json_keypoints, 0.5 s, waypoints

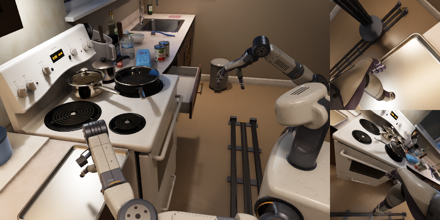R 401 -432 1100, 0 0 -100, 100 0 0, 96, tips 15 -12 123, 21 106 124, 4 106 125, -13 107 122, -28 104 102. L 664 249 950, 59 18 -79, 75 23 62, 75, tips 15 -1 124, 21 -92 125, 4 -90 126, -12 -93 122, -27 -95 107. Base. Camera 100 686 1667, 43 -73 -53, -87 -50 -2
{"right": {"points": [400.5, -431.7, 1219.5, 342.5, -431.7, 1099.5, 458.5, -431.6, 1099.5], "thumb": [14.9, -12.0, 123.1], "index": [21.1, 105.6, 124.2], "middle": [3.9, 106.3, 125.3], "ring": [-12.5, 106.7, 121.6], "little": [-28.1, 104.3, 102.2]}, "left": {"points": [593.4, 227.2, 1043.9, 699.9, 260.0, 978.8, 628.8, 237.9, 920.3], "thumb": [15.1, -1.4, 124.4], "index": [21.0, -92.1, 124.9], "middle": [4.1, -89.9, 125.6], "ring": [-12.4, -93.3, 121.6], "little": [-27.4, -94.6, 107.2]}, "base": [0.0, 0.0, 0.000]}

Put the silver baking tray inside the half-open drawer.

{"right": {"points": [400.7, -431.6, 1219.5, 342.7, -431.6, 1099.5, 458.7, -431.6, 1099.5]}, "left": {"points": [545.1, 210.7, 1043.8, 653.0, 243.9, 980.0, 579.1, 221.3, 919.2], "thumb": [15.2, -0.7, 124.3], "index": [21.0, -92.8, 125.6], "middle": [4.1, -95.6, 124.8], "ring": [-12.5, -93.2, 121.7], "little": [-27.2, -93.9, 107.1]}, "base": [-0.1, 0.3, 0.000]}
